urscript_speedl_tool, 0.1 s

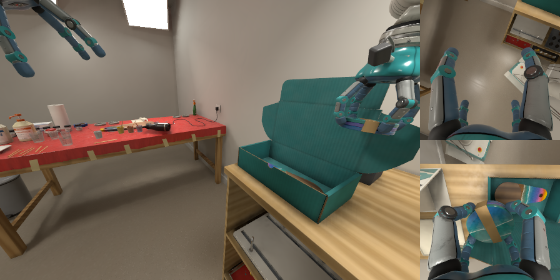R 322 66 280, -7 100 -2, 28 4 96, 74, tips 0 -41 123, 42 0 123, 0 46 123, -44 0 123. L -274 -46 293, 20 93 32, 97 -22 5, 126, tips 0 73 123, 73 0 123, 0 -73 123, -73 0 123. Base. Camera 302, 0 35 94, 100 0 0

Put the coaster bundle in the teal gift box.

speedl(in_tool([0.164, 0.126, 0.178, -0.09, -0.13, 0.04]), a=5) # right
rq_move(135) # right
set_thumb([0.000, 0.000, 0.000]) # right
set_index([0.000, 0.000, 0.000]) # right
set_middle([0.000, 0.000, 0.000]) # right
set_ring([0.000, 0.000, 0.000]) # right
speedl(in_tool([0.000, 0.000, 0.000, 0.00, 0.00, 0.00]), a=5) # left
rq_move(0) # left
set_thumb([0.000, 0.000, 0.000]) # left
set_index([0.000, 0.000, 0.000]) # left
set_middle([0.000, 0.000, 0.000]) # left
set_ring([0.000, 0.000, 0.000]) # left
set_base([0.000, 0.000, 0.00])
